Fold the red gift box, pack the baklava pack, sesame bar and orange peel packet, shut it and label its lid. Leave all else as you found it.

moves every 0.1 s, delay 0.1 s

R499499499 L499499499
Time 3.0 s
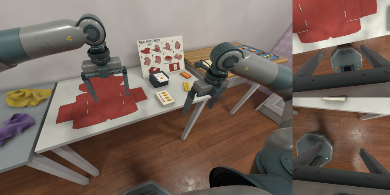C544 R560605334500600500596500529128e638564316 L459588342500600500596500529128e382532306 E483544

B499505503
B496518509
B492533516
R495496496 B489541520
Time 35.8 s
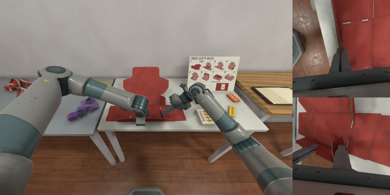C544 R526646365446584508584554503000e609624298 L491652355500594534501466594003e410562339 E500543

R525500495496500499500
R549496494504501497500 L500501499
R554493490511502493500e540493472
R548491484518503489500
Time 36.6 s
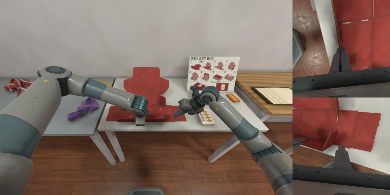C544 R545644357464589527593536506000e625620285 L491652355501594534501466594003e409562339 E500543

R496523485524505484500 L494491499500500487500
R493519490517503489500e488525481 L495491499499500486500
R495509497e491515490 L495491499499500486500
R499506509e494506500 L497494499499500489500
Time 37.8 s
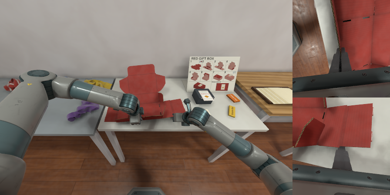C544 R546656362483582555599515508000e622628278 L489649355514593535495466594003e399563335 E500543

R499492503498496507500 L504509497500502513500e536496512
L502508497500502510500e525499508
R500495502500499503500 Le514499504
R499497500 L498502497499502504500
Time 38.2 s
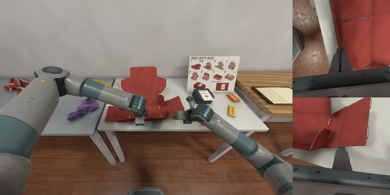C544 R545654363475582552597522512000e625626277 L491651355503594535499465594004e408562339 E500543

hold
R499498500500500500500
hold
R499497500
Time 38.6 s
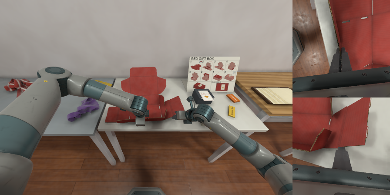C544 R545655363474582551596523512000e625626277 L491652355502594535499465594004e410563339 E500543

R493493501499502499500 L498501497
R487489503497503499500 L498501496
R483486507492501504500
R482485510487498512500e488496524 L499501495
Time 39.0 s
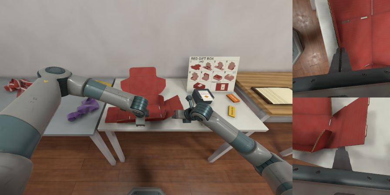C544 R544653363475583550597523511000e623626280 L491652355501594535499465594004e410563339 E500543

R483485512483495519500e492494520
R483485513481494523500 L501501494
R483486514479493525500 L501501493
R482487515479493526500 L500502493
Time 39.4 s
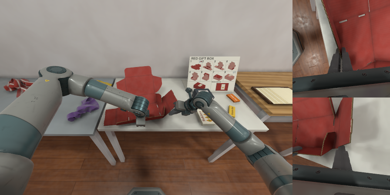C544 R538649367458585533590542509000e620623287 L491651355499593536499464593006e411562339 E500543

R482489515479493526500 L500502494
R483489514480493525500 L500503493496504499500
R492483510 L501503495487504499500
R503475505497497507500e496493511 L500504497478504499500
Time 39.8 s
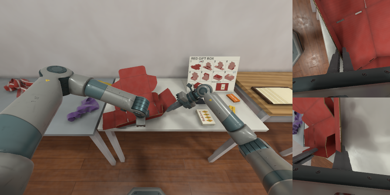C544 R533646372432573508573568501000e615622294 L490651354498593537499463593010e411562340 E500543

R512468501503499500500e507489505 L500504498471504499500
R515471498505499497540e511489502 L500500501472504499500
R505480496505500497540 L501500500479503499500
R493491494505500498540 L501500499
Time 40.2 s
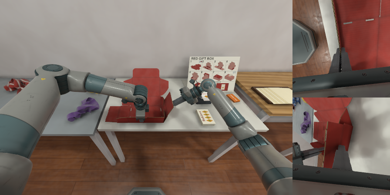C544 R537637374429570506570571503009e616619296 L490651355500600510501490600003e410560339 E500543

R484498492505500498519 L501500497
R481500491504500498513 L500500496
R481501492504500498500 L500500496
R481502493503500498500 L500500497
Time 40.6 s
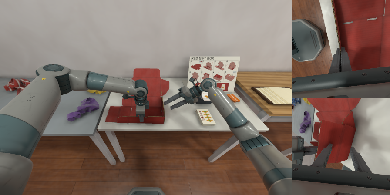C544 R533635372431572511572569507062e616620295 L490651354500600500502500600003e410560339 E500543

R482505494502500497500 L500500497
R482507495501500497500 L500500497
R482509496501500496500 L500500497
R483509496500500497505 L500500497
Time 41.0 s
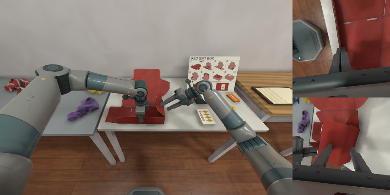C544 R527637370434574513575566508061e614621296 L490651353500600500502500600003e410560339 E500543

R487506496500500497500 L500500497
L501500497
L501500497
R498501498
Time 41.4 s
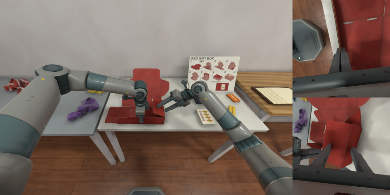C544 R523639369436576513577563508066e612622297 L490651353500600500502500600003e410560339 E500543

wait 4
L499499499500500500500
hold
hold
hold
L500499499500500500527
hold
